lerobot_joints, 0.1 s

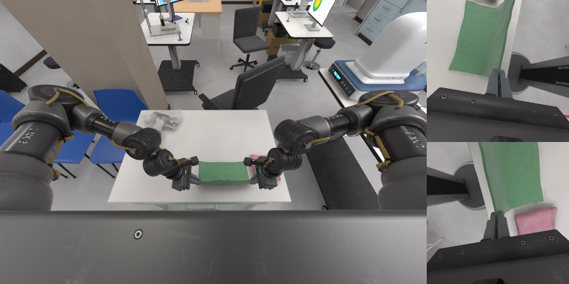R joints 77 34 -108 139 -68 -27 98, 301 -171 945, -2 21 -98, 100 0 -2, 3. L joints 79 29 -120 133 -34 -31 83, 301 68 943, -2 -50 -87, -100 0 3, 3. Torso joints 861. Base. Camera 119 0 1542, 53 0 -85, 0 -100 0
{"right_j1.pos": 76.8, "right_j2.pos": 34.3, "right_j3.pos": -108.1, "right_j4.pos": 139.0, "right_j5.pos": -67.7, "right_j6.pos": -27.4, "right_j7.pos": 98.2, "right_grip.pos": 3, "left_j1.pos": 78.6, "left_j2.pos": 28.8, "left_j3.pos": -120.1, "left_j4.pos": 133.2, "left_j5.pos": -34.3, "left_j6.pos": -31.0, "left_j7.pos": 83.4, "left_grip.pos": 3, "t1.pos": 860.8, "forward.pos": 0.0, "left.pos": 0.0, "turn_left.pos": 0.0}

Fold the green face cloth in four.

{"right_j1.pos": 76.4, "right_j2.pos": 35.7, "right_j3.pos": -106.5, "right_j4.pos": 132.9, "right_j5.pos": -65.9, "right_j6.pos": -21.7, "right_j7.pos": 91.5, "right_grip.pos": 0, "left_j1.pos": 78.9, "left_j2.pos": 28.9, "left_j3.pos": -119.2, "left_j4.pos": 128.0, "left_j5.pos": -34.1, "left_j6.pos": -24.1, "left_j7.pos": 81.3, "left_grip.pos": 0, "t1.pos": 860.8, "forward.pos": 0.1, "left.pos": 0.0, "turn_left.pos": 0.0}
